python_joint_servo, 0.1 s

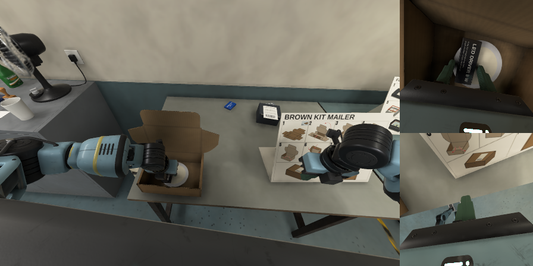R joints 72 66 -65 127 69 -89 58, 393 -298 973, 18 0 -98, 0 -100 0, 0. L joints 77 44 -95 114 47 -74 81, 416 190 832, 25 2 -97, 6 -100 0, 52. Torso joints 494. Base. Head 8 47. Camera 124 11 1418, 68 9 -73, 13 -99 0
right.servo_j([1.249, 1.144, -1.131, 2.218, 1.199, -1.550, 1.011])
right.gripper.move(0.000)
left.servo_j([1.340, 0.774, -1.663, 1.990, 0.825, -1.291, 1.414])
left.gripper.move(0.052)
torso.move(0.494)
base.move(0.000, 0.000, 0.000)
head.move(0.133, 0.817)

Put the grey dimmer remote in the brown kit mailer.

left.servo_j([1.342, 0.775, -1.662, 1.995, 0.828, -1.295, 1.415])
